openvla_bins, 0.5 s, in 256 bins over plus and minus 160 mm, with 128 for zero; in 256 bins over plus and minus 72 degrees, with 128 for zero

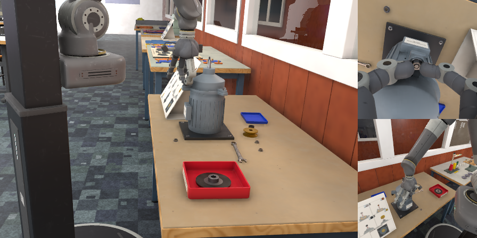R 25 -144 1369, -3 95 31, -33 -30 90, 7, tips 0 -17 159, 30 118 162, 0 13 161, -30 118 163. Base. Camera 488, 4 -95 -31

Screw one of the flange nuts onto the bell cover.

129 129 129 127 142 133 20 128 113 137 128 132 125 128 151 142 128 133 124 128 128 128
